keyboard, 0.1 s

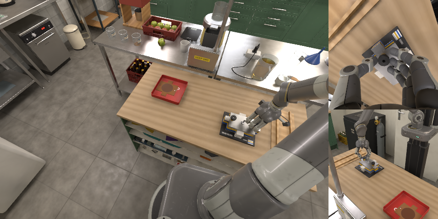R 540 763 407, 0 100 0, -89 0 -46, 31, tips 0 -27 176, 30 24 178, 0 27 178, -30 24 178. Base. Camera 1729, 0 83 55, 100 0 0

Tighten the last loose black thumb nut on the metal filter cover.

> d1 e11 x19 thumb 0 11 -5 index 0 -5 -2 middle 0 -6 -2 ring 0 -5 -2
